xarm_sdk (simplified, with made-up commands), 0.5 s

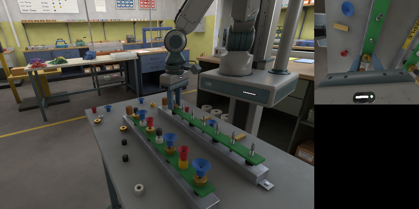R 465 -8 68, 0 0 -100, 99 15 0, 34. Base. Camera 887 412 326, -58 -72 -40, -77 64 -4
arm.set_servo_cartesian([465.4, -8.2, 68.2, -179.9, 0.2, 98.7])
arm.set_gripper_position(263)
base.move(0.0, 0.0, 0.0)

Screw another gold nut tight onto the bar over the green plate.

arm.set_servo_cartesian([501.2, -24.8, 110.1, -179.9, 0.3, 112.5])
arm.set_gripper_position(294)
